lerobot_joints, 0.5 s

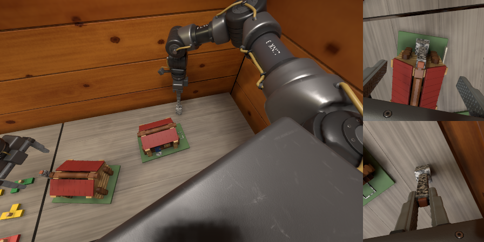R joints 97 32 -121 80 -64 11 -96, 589 -321 942, 0 1 -100, 81 -59 -1, 18. L joints 104 40 -115 106 -72 6 27, 509 302 1007, 0 0 -100, 80 -61 0, 110. Torso joints 815. Base. Camera 111 -38 1500, 49 -31 -82, -53 -85 0
{"right_j1.pos": 96.6, "right_j2.pos": 31.9, "right_j3.pos": -120.9, "right_j4.pos": 79.7, "right_j5.pos": -63.7, "right_j6.pos": 10.6, "right_j7.pos": -95.5, "right_grip.pos": 16, "left_j1.pos": 103.8, "left_j2.pos": 39.8, "left_j3.pos": -114.7, "left_j4.pos": 105.7, "left_j5.pos": -72.2, "left_j6.pos": 6.0, "left_j7.pos": 27.3, "left_grip.pos": 100, "t1.pos": 814.5, "forward.pos": 0.0, "left.pos": 0.0, "turn_left.pos": 0.0}

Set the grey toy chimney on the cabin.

{"right_j1.pos": 98.0, "right_j2.pos": 32.9, "right_j3.pos": -120.3, "right_j4.pos": 82.8, "right_j5.pos": -64.9, "right_j6.pos": 10.1, "right_j7.pos": -94.1, "right_grip.pos": 9, "left_j1.pos": 103.8, "left_j2.pos": 39.8, "left_j3.pos": -114.7, "left_j4.pos": 105.9, "left_j5.pos": -72.2, "left_j6.pos": 6.0, "left_j7.pos": 27.3, "left_grip.pos": 100, "t1.pos": 814.5, "forward.pos": 0.0, "left.pos": 0.0, "turn_left.pos": 0.0}
